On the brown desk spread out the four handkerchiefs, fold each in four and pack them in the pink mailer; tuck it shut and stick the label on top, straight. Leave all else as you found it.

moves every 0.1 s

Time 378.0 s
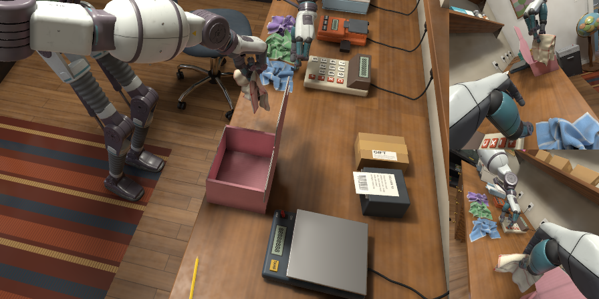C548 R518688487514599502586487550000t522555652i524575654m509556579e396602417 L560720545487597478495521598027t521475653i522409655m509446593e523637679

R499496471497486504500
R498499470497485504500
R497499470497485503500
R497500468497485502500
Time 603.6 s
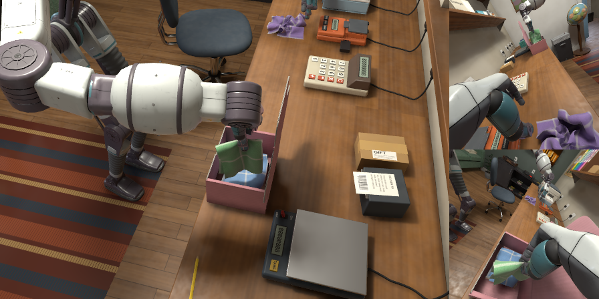C548 R510697431498600496536505593000t513546653i526560653m509556579e396634418 L582720628494599486495514599030t521477653i522407654m509446593e501623714

R500513498493505505500
R500514497492505505500
R500514496491504505500
R499514496490502505500
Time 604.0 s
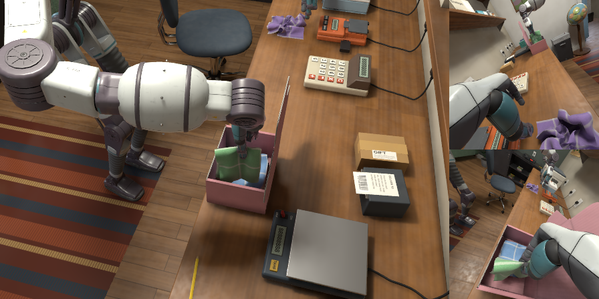C548 R510703429489598485541518589000t513546653i526560653m509556579e398634419 L582720628494599486495514599030t521477653i522407654m509446593e501623714

R498514495490501505500e508496502
R498513494490500505500e508494502
R498513493490500504500
R498515494490499504500
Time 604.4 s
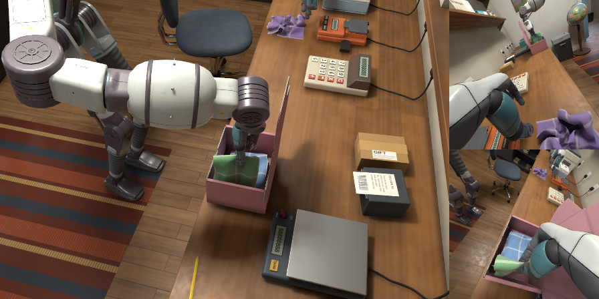C548 R509709426482594471540534585000t513546653i526560653m509556579e402632419 L582720628494599486495514599030t521477653i522407654m509446593e501623713

R499514496492500503500
R500513500495500502500
R502511507
R504509514501500500500
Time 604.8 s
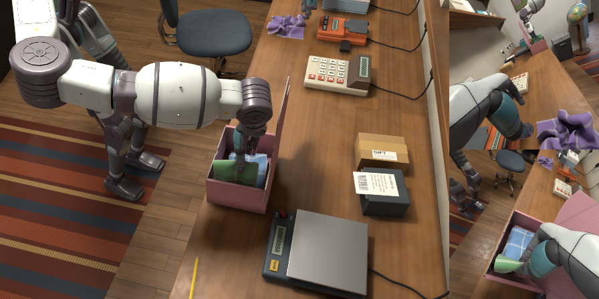C548 R509714427480592466539540583000t513546653i526560653m509556579e404634420 L582720628494599486495514599030t521477653i522407654m509446593e501623713

R505507515503500498500
R505507514504500498500
R504507514505500498500
R504508514505500497500
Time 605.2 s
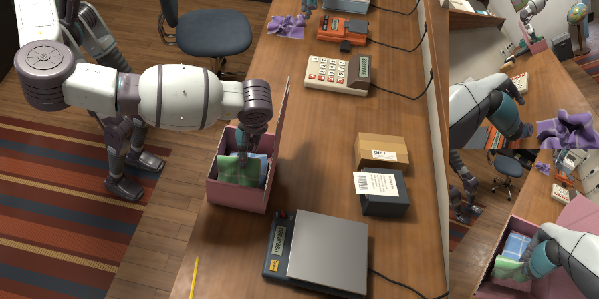C548 R511717434482594471540534585000t513546653i526560653m509556579e405636421 L582720628494599486495514599030t521477653i522407654m509446593e501623713

R504509513505500497500e500504500
R504509512506500497500
R504510512506500497500
R504510511506500497500
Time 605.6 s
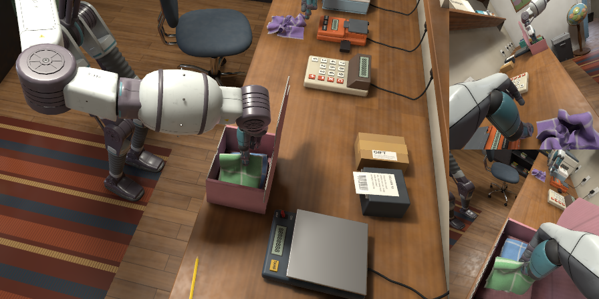C548 R513721439486597479541525588000t513546653i526560653m509556579e405639421 L582720628494599486495514599030t521477653i522407654m509446593e501623714

R503512511506500497500
R503512510507500497500
R503512510507500497500
R503512509506500497500
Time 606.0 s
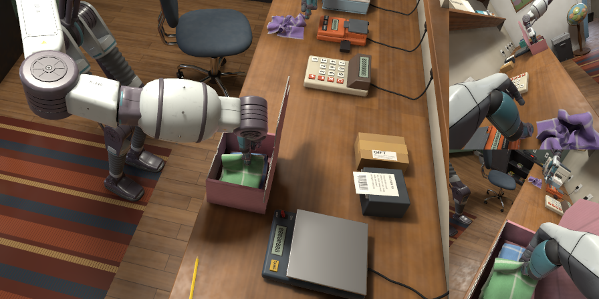C548 R515726444491599488542515590000t513546653i526560653m509556579e404644422 L582720628494599486495514599030t521477653i522407654m509446593e501623714

R502512508506500497500
R502510507505500498500
R501508505504500498500
R501505503
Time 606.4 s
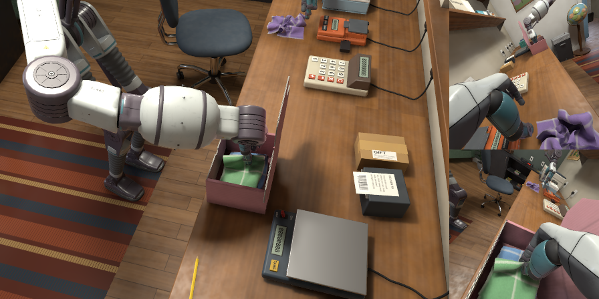C548 R516730447494600495542508590000t513546653i526559653m509556579e404648423 L582720628494599486495514599030t521477653i522407654m509446593e501623714

hold
hold
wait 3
R500500501501500500500
R500500502502500499500
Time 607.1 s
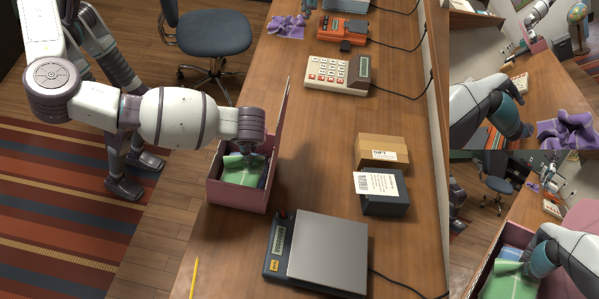C548 R516731447494600495542507591000t513546653i526559653m509556579e404648423 L582720628494599486495514599030t521477653i522407654m509446593e501623714

R501500503504500498500
R501499504505500498500
R501499504507500498500t509514496i501492497m500500503
R501500503508500497500t509502499i499506501m500500507
